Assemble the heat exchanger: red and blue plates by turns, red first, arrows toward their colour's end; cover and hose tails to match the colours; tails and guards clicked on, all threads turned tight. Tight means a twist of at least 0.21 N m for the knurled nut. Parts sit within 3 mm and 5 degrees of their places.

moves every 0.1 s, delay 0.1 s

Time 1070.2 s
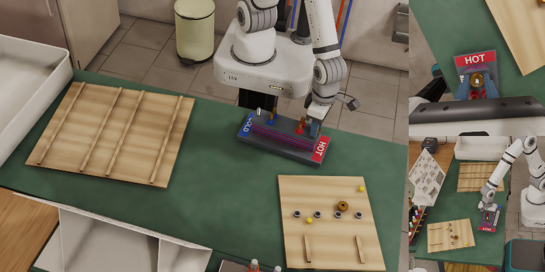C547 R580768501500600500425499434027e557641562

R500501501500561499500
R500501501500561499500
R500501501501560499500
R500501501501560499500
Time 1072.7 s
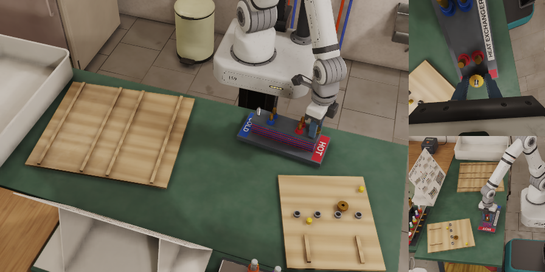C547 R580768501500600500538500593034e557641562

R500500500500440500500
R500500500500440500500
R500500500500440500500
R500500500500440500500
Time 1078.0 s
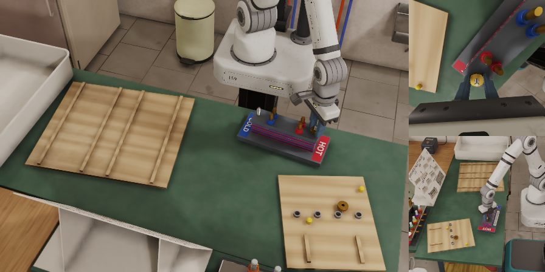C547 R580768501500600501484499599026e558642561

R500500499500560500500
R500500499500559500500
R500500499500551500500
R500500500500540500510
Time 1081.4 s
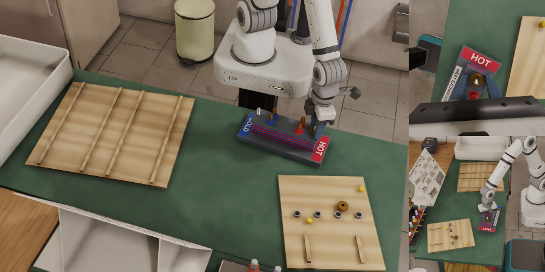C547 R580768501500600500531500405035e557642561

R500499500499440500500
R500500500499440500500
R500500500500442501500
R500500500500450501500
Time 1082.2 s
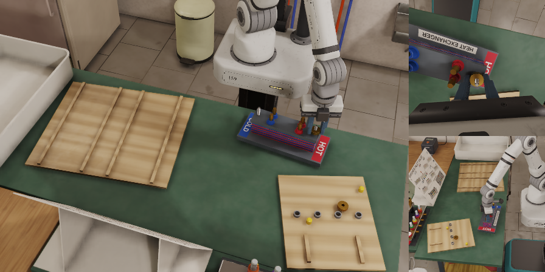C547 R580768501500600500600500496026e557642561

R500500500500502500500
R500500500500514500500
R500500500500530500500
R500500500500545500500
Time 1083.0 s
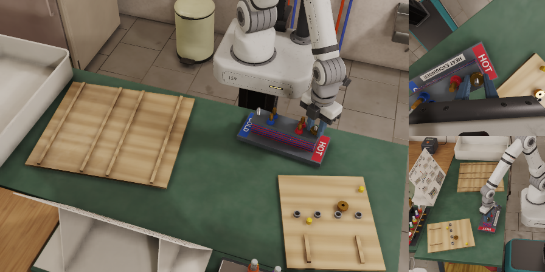C547 R580768501500600500539500408026e557641561

R501500500501561500500
R501500500501561500500
R501500499500561499500
R501500499500561499500
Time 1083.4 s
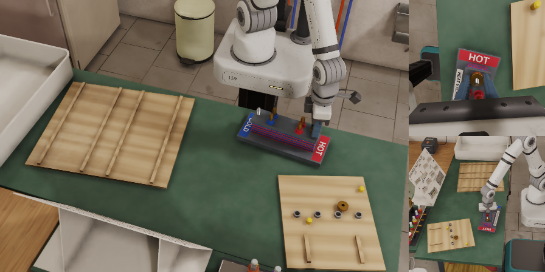C547 R580768501500600500456499410026e557641561

R501500499500561499500
R501500499500561499500
R501500498500562499500
R501500498500562499500
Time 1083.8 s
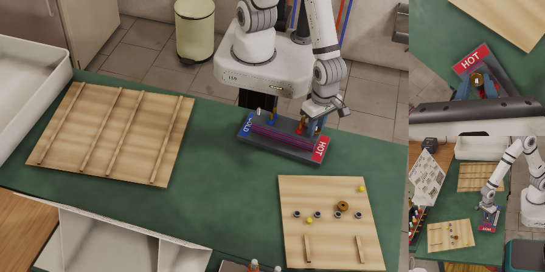C547 R580768501499600500406499465026e558641561

R501500498500561499500
R501500498500561499500
R500500498500562499500
R500500498500562499500
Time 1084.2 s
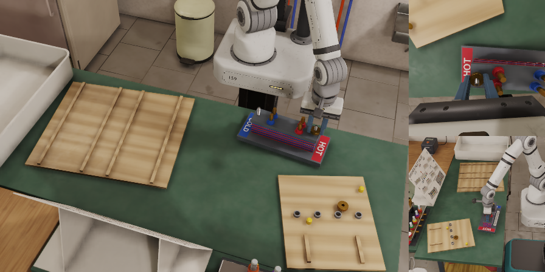C547 R580768501499600500413499549026e558642561

R500500498499562499500
R500500498499562499500
R499500498500560500500
R499500499500552500500
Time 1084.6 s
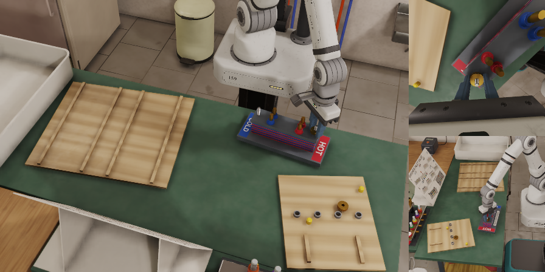C547 R580768501500600501480499598026e558642561

R499500499500542500500
R499500499499525500500
hold
R500500499500503500500
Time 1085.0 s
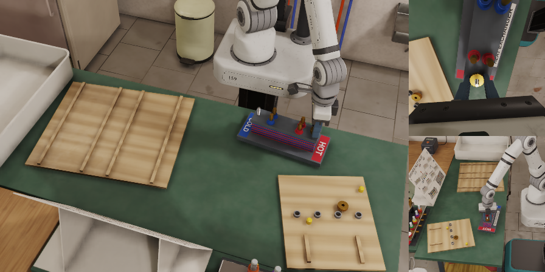C547 R580768501500600500517500599026e557642561

hold
hold
R500500499500502500510
hold
hold
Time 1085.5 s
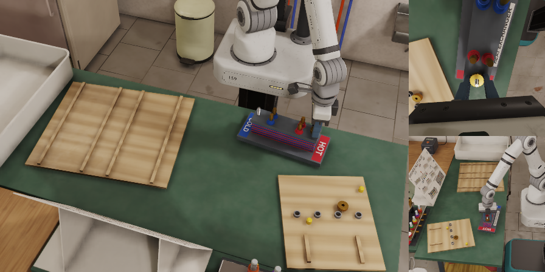C547 R580768501500600500518500598030e558642561

hold
hold
hold
R500496500
R500491500500499500500
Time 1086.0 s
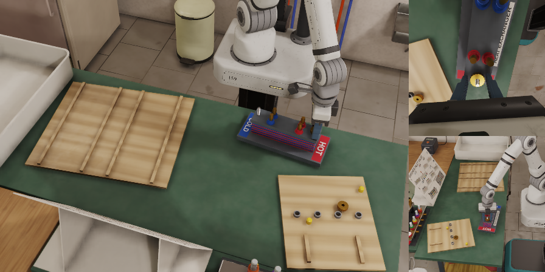C547 R580768501500600500519500598036e557642561

R501481495500495500500
R503475488500488500500
R507476474500475500500
R510484461500463500503
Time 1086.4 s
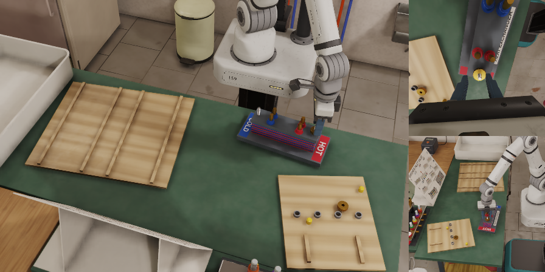C547 R581759495500600500501500600036e557641563

R512493451500455500500
R512501448500451500500
R512511447499450500500
R513522447499449500500
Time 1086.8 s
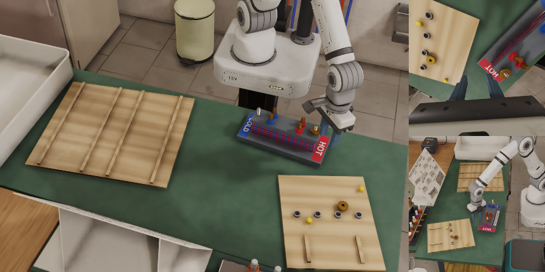C547 R586759475500600500438500579039e561649549

R514533446500449500500
R513540447500450500500
R512541451499454499500
R510537458499459499500
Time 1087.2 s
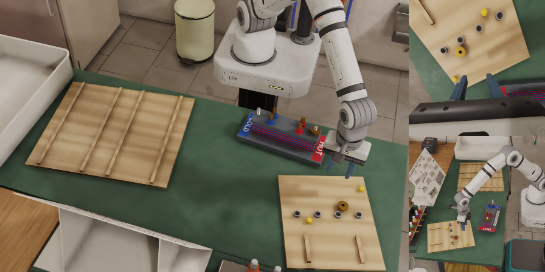C547 R590772455499600501404499528039e566668530

R507525472499472500500
R504514485499485500500
R502504495499494500500
hold
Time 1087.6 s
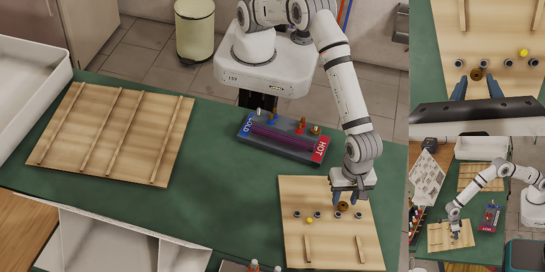C547 R593781445500600501400500493039e568677523

hold
hold
hold
hold
R500504500
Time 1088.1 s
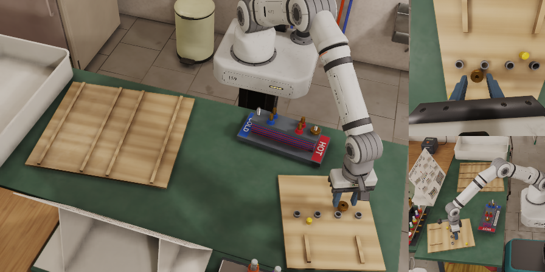C547 R593781445500600500400500493039e568677523

R500508500
R500510500
R500509500
hold
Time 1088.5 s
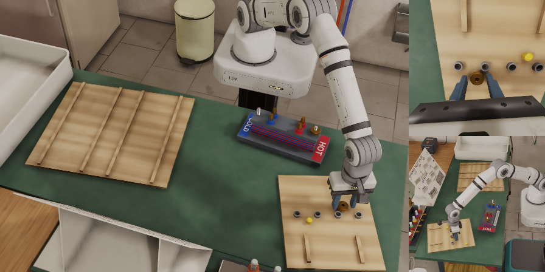C547 R593785445500600500400500493039e568679522

R500502501
hold
R500500500500500500473
hold
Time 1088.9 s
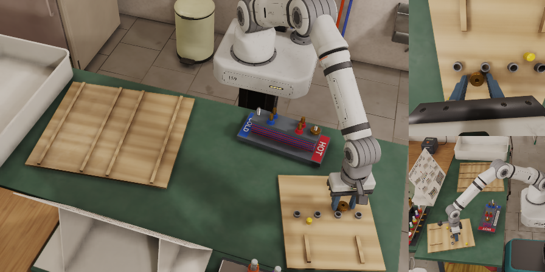C547 R593785445500600500400500493039e568679522

hold
hold
hold
hold
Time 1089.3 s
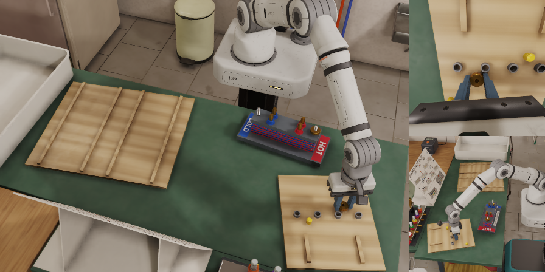C547 R593786445500600500400500493026e568679522

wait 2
R500497500
R499492501500499500500
R498481503500497500500
R495470507500493500500
R487460517500482500500
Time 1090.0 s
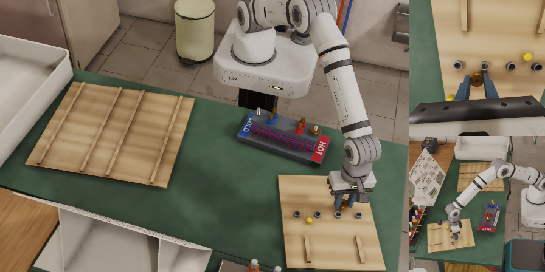C547 R592781446500600500401500490026e567675524

R479457529500469500500
R472456539500459500500
R468460545500453500500
R466470547500451500500
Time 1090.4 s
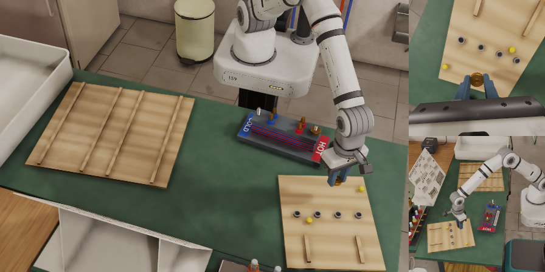C547 R582761461500600500421500439026e560656539

R465481547500450501500
R466491547500449501500
R466497546500449501500
R466500546500450501500
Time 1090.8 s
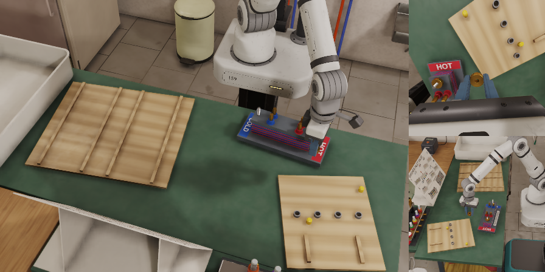C547 R570756477501600499472499404026e552644555

R466500546500450501500
R466500547501450501500
R466500547501450501500
R466500546500449501500
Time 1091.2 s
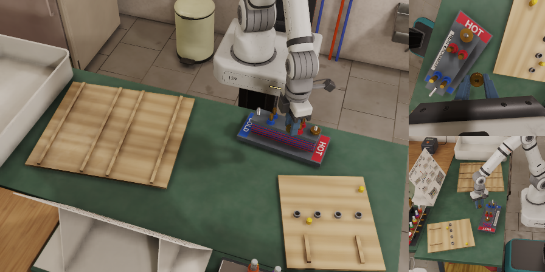C547 R556756497500600500541500409026e546637570

R467500545500450500500
R470500542500454500500
R474502536500461501500
R482504524500473501500
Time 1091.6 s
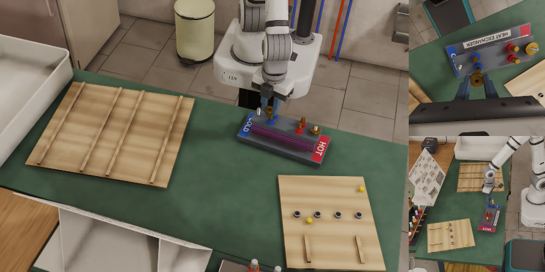C547 R543756515501600500589499454026e542633584

R490506513501485501500
R496505504501494500500
R499502501500498500500
R500500500
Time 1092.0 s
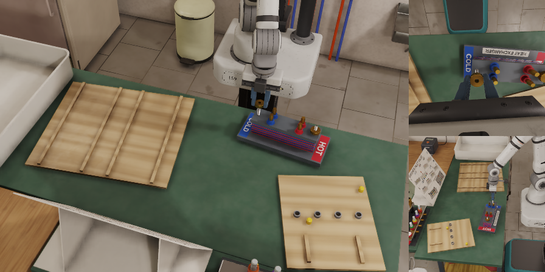C547 R539758520500600500596500473026e541633585

hold
hold
R500502500
R500503501
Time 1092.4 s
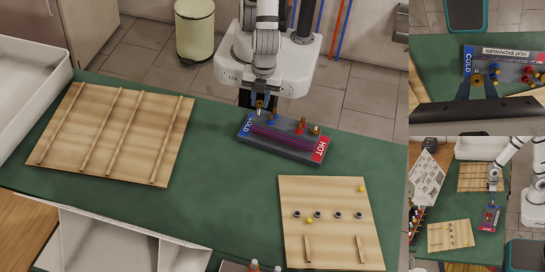C547 R539759520500600500596500473026e541633585

R500504501
R501504501
R501503502
R500503502
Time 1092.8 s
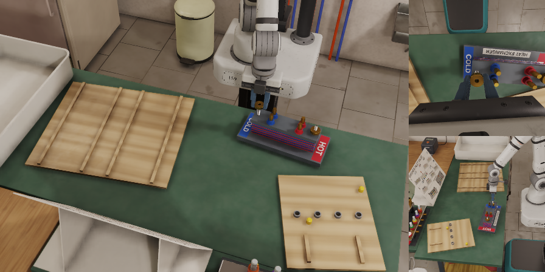C547 R539760521500600500596500473026e541633584

R500503501
R500503500
hold
hold
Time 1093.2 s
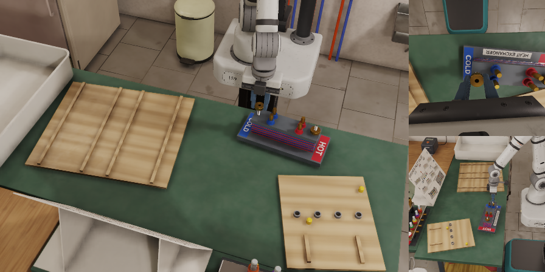C547 R539762521500600500596500473026e541633583

hold
R500502500
R500504500
R500507500
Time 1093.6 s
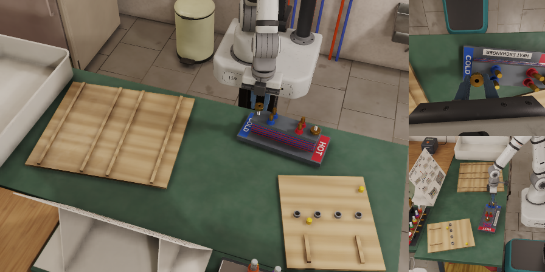C547 R539763521500600500596500473026e541633582

R500509500
R500511500
R500510500
R500507500
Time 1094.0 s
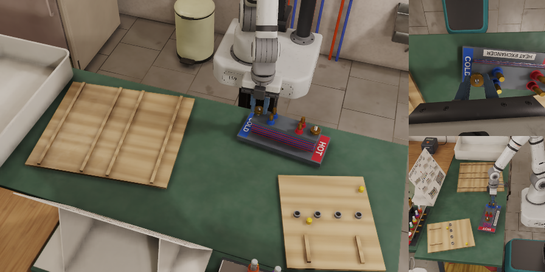C547 R539767521500600500596500473026e541634578

R500504500
hold
hold
R500504500500515500500
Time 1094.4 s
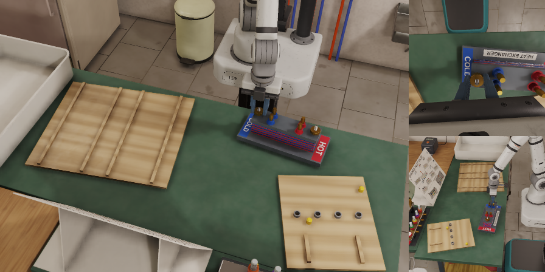C547 R539767521500600500596500473026e541634578

R500504500500531500500
R500504500500546500500
R500504500500556499500
R500504500500561499500
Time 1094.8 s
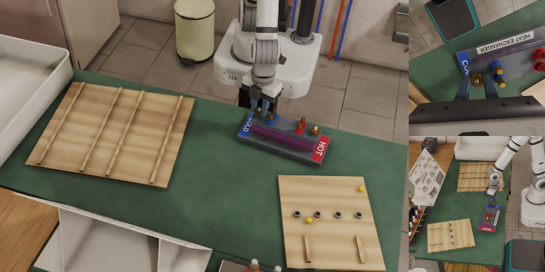C547 R539767520500600500565500424026e541634578

R500504500500562499500
R500504500501562499500
R500503501501562499500
R500503501500563499500
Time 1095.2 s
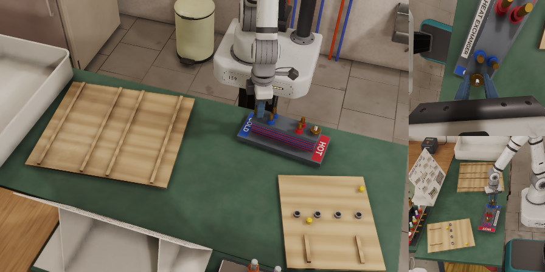C547 R539767520500600500484500401026e541634578

R500503501500563500500
R500503501501562500500
R500503501500562499500
R500503501500563499500
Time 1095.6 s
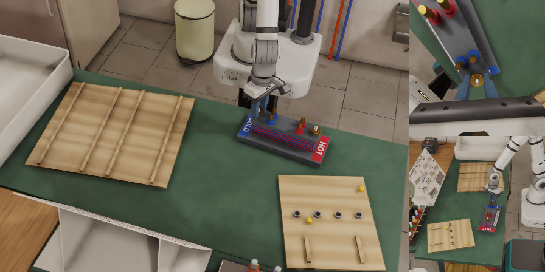C547 R539767520500600499414499449026e541634578

R500503501501563499500
R500503501501562499500
R500503501501562499500
R500503501500562499500
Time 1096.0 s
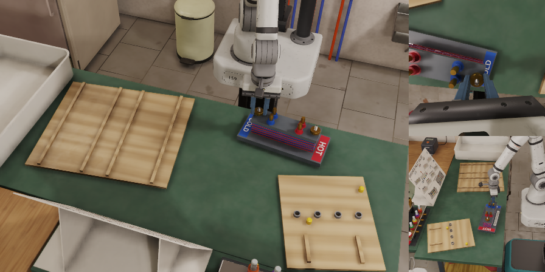C547 R539767520499600500406500534026e541634578

R500503501500563499500
R500503501500563499500
R501503501500562499500
R501503501500562499500
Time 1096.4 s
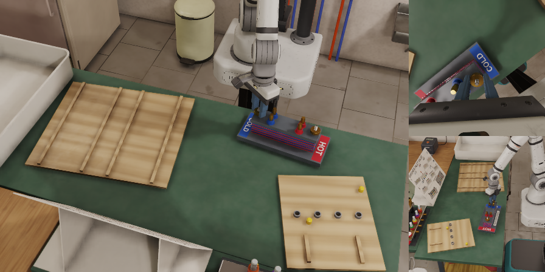C547 R539767520499600500466500594026e541634578

R501503501500562499500
R501503501500562499500
R501503501500563499500
R501503500499563499500
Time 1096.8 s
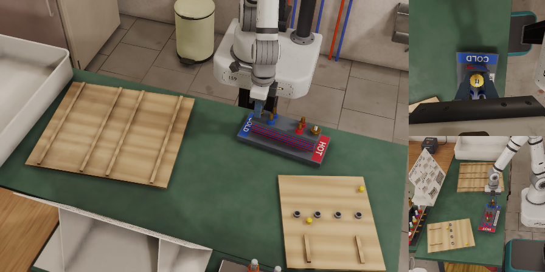C547 R539767520499600501560500580026e541634578

R501503500499561499500
R501503500500552499500
R500503500500541499510
R500503500500524500509
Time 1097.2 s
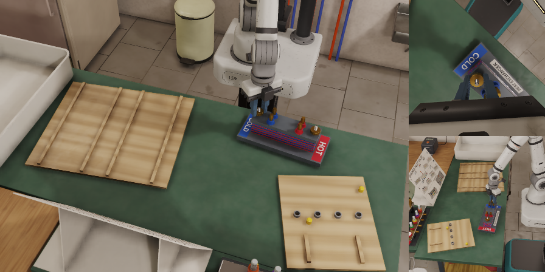C547 R539767521500600500597500525026e541634578

R500503500500510500500
R500502500
hold
hold
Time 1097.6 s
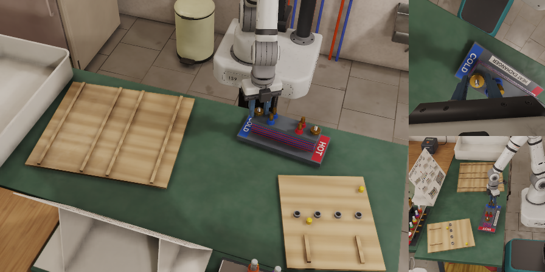C547 R539768521500600500598500522035e541634577

hold
hold
R500500500500486500500
R500500500500470500500
R500500500500455500500
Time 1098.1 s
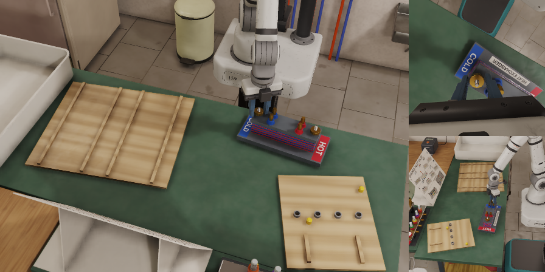C547 R539768521500600500591500540035e541634577

R500499500500446500500
R500499500500441500500
R500500500500440500500
R500500500500440500500
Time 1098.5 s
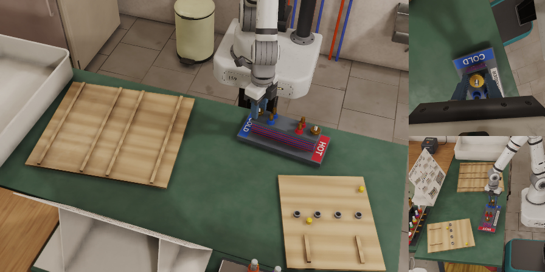C547 R539767521500600500544500590035e541634577

R500500500500440500500
R500500500500440500500
R500500500500440500500
R500500500500440500500
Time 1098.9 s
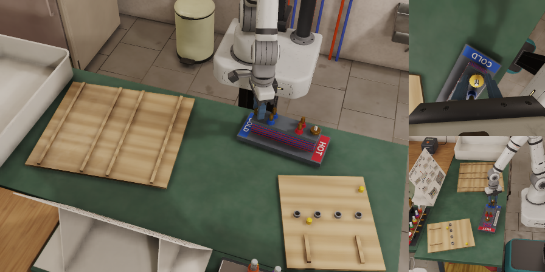C547 R539768520500600500462500592035e541634577

R500500500500440500500
R500500500500440500500
R500500500500440500500
R500499500500440500500
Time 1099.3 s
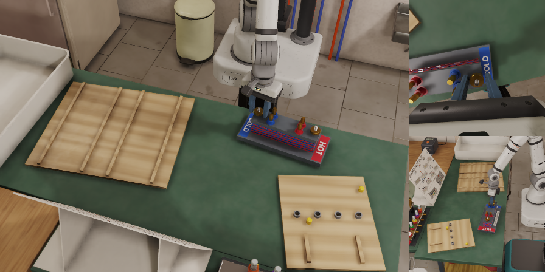C547 R539768520500600500405500532035e541634577

R500499500499440500500
R500500500499440500500
R500500500500440501500
R500500500500440501500
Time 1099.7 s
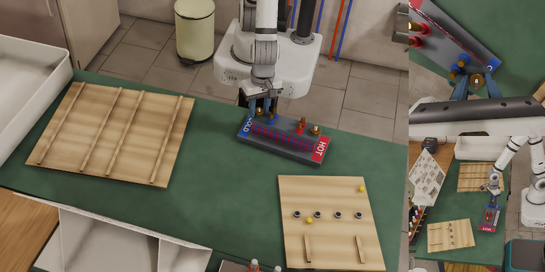C547 R539767520500600500414500449035e541634577

R500500500500440500500
R499500500500440500500
R499499500500440500500
R500499500500440500500
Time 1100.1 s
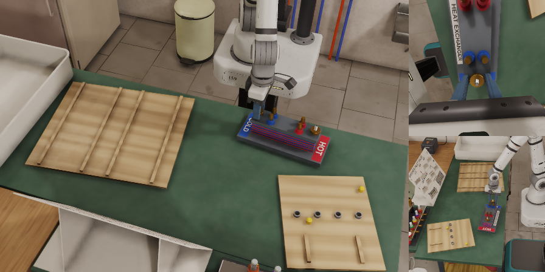C547 R539767520500600500482500402035e541634577

R500500500500440500500
R500500500499439500500
R500500500499441500500
R500500500500449501500
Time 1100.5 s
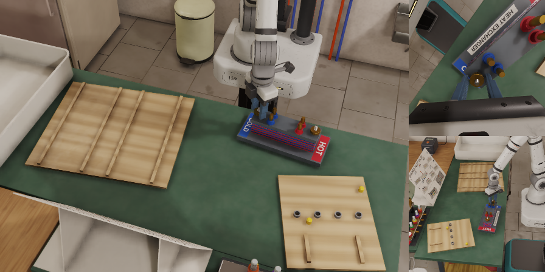C547 R539767520500600500562500422035e541634577

R500500500500461501478
R500500500500477500500
hold
hold
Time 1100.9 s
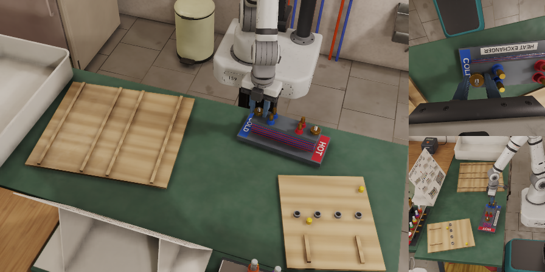C547 R539767520500600500591500459027e541634577

R500499500500503500500
R500499500500515500500
R500500500500529500500
R500500500500544500500
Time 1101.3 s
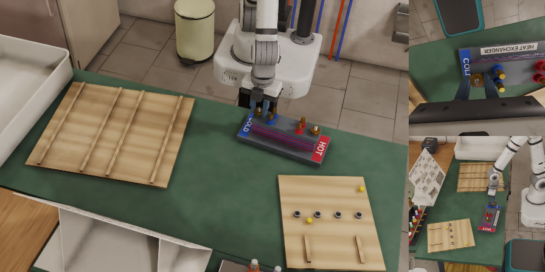C547 R539767520500600500581500442026e541634577

R500500500500554499500
R500500500500559499500
R500500500500560500500
R500500500500560500500
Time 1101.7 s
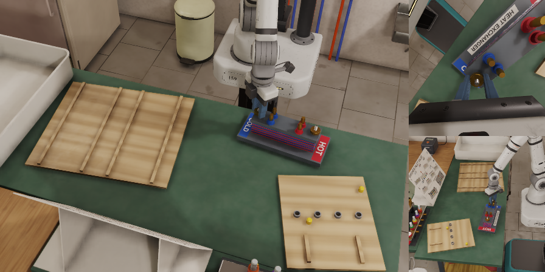C547 R539767520500600500515500401026e541634577

R500500500500560499500
R500500500500560499500
R500500499500560500500
R500500499500560500500
